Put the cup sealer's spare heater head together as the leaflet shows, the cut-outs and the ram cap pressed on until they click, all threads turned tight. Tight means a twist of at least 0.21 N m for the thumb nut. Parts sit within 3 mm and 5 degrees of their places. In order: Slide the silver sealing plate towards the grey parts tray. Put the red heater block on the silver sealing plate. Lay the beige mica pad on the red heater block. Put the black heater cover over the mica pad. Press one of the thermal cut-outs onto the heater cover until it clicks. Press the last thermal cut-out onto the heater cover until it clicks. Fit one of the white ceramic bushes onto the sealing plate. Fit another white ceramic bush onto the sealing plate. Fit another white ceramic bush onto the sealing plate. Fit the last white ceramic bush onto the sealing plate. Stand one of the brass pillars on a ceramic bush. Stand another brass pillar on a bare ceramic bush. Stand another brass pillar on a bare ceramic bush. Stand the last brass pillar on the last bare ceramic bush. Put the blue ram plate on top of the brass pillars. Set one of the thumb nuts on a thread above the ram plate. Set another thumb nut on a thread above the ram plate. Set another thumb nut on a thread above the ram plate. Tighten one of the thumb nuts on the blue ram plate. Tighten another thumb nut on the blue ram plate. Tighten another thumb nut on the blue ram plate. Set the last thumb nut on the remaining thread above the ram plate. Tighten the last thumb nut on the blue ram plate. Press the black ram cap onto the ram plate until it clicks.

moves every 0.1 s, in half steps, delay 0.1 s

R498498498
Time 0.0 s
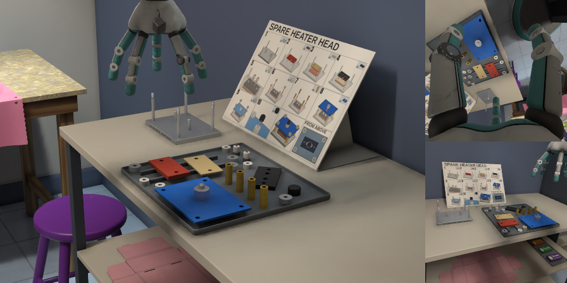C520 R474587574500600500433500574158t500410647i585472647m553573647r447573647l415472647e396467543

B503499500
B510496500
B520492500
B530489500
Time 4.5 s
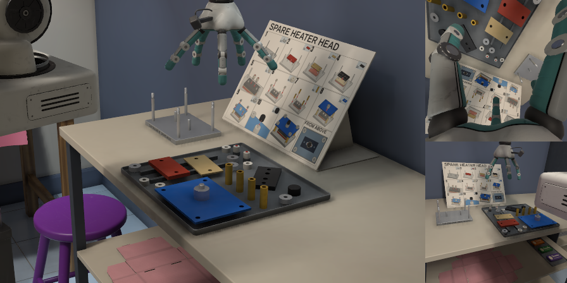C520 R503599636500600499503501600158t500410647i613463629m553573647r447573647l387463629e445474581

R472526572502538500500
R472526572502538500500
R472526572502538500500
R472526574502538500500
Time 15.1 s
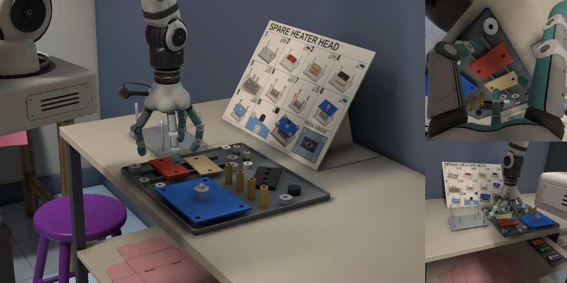C520 R475640619500600500587500550095t500439647i609465633m531543647r469543647l392464633e451483592

Rt500508500m497496500r503496500
Rt500509500m498496500r502496500
Rt500510500m499498500
Rt500502499m498497499r502497499
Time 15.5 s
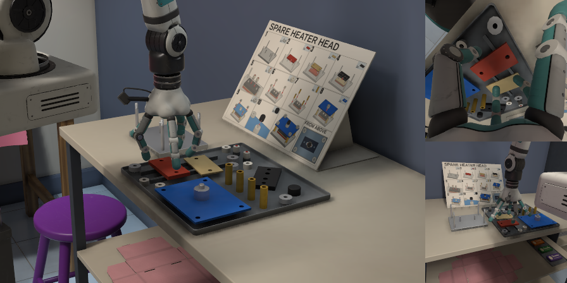C520 R476642618500600500587499550077t500450647i609465633m526536647r474536647l392464633e452483592

R500498496t500509498i502499498m494492498r506492498l498499498
Rt500503500i504499496m499500500r501500500l496499496
Rt500504500i504499497m499498500r501498500
Rt500500501i503499498m503504501r497504501l497500498
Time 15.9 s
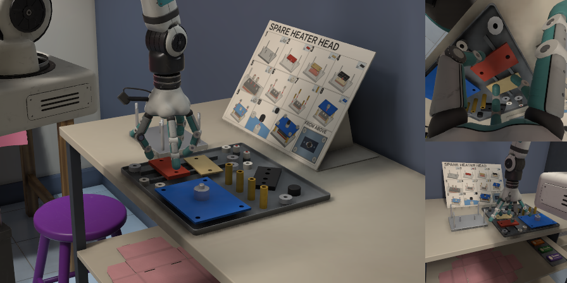C520 R476641618500600500587499550066t500457646i609465633m523532646r477532646l392465633e452483592

Ri504499496
R500500498i502499498l496499496
R498512502i502499498
R498524506
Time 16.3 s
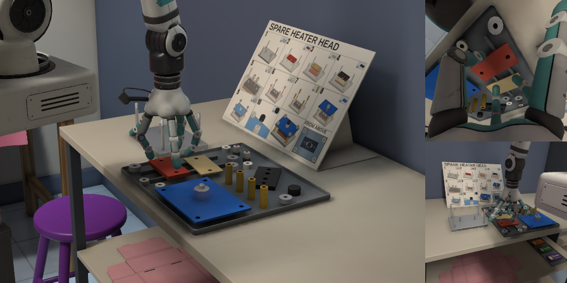C520 R476642618500600500587499550070t500457647i611464631m525535647r475535647l389464631e452484593

R498526504
R500522500
R500518498500500500500
R500516496
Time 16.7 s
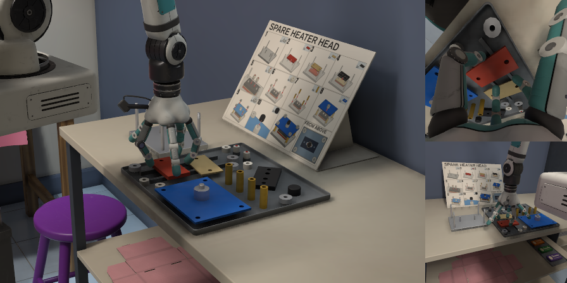C520 R475647619500600500587500550071t500457647i613463629m525535647r474535647l388464629e455488596

R500508498
R500502498
hold
hold
Rt500502500m499499500r501499500
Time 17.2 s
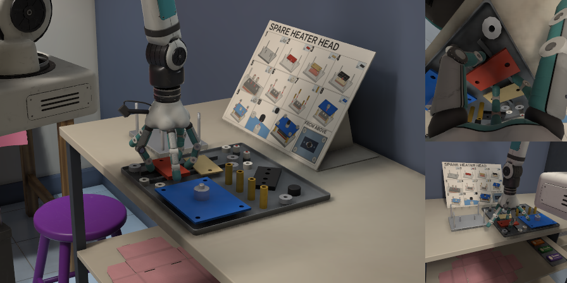C520 R475649619500600500587500550071t500457647i613463629m525535647r475535647l388464629e456489597

Rt500506500m497496500r503496500
Rt500509500m495493500r505493500
Rt500510500m494491500r507491500
Rt500501500m497496500r503496500
Rt500503499i499500500m499498499r501498499
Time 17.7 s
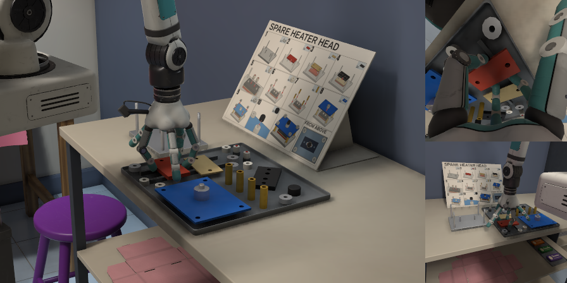C520 R475649619500600500587500550058t500463648i613463629m522530647r478530647l388464629e455489597

Rt500509496i497501502m496495497r503495497l503501503
Rt500515494i495502505m494491496r506491496l506502505
Rt500515494i494502505m493490496r506490496
R500490496i494502505l506502505
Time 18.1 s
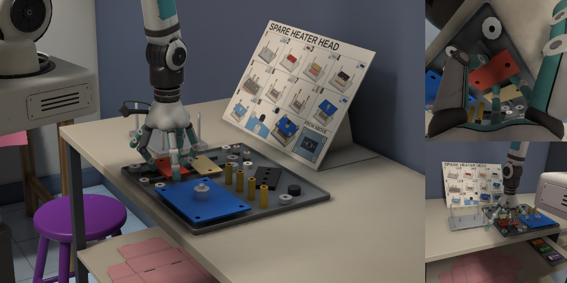C520 R475649619500600500587500550056t500465646i610464632m521530647r479530646l391465633e456489597

R500478496i493502506m493489496l506502505
R500460498i495502503m494489496l506502504
R500444504i498501501r505489496l506502504
R499426518i498501501m495489496l507502504
